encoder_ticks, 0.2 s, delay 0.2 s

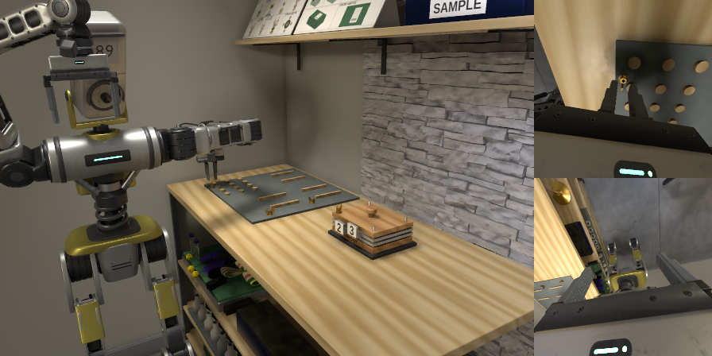R joints 157 13 -115 74 -27 105 -125, 336 -52 452, 0 0 -100, 0 -100 0, 110. L joints 95 106 91 90 -89 -85 -26, -329 444 57, 1 0 -100, 18 98 0, 20. Torso joints 407. Base. Camera 1311 -124 571, -85 43 -29, 46 89 -4
3835,2194,737,2895,1741,3242,625,110,3126,3250,3079,3074,1038,1077,1749,20,407,0,0,2048

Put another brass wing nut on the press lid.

3835,2194,737,2895,1740,3242,625,110,3138,3248,3083,3074,1041,1100,1755,20,407,0,0,2048
